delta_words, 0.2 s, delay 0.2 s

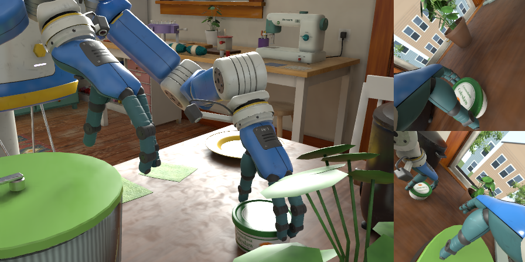R -100 183 473, 0 100 0, 78 0 -62, 96, tips 15 -12 123, 21 106 124, 4 106 125. L 106 315 535, 2 100 1, -45 0 89, 96, tips 15 14 122, 21 -97 125, 4 -98 125. Camera 368, 0 32 95, 100 -1 0

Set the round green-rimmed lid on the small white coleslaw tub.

R right 0 tipaway 0 L right 0 tipaway 0t500507497i500487496m500486497
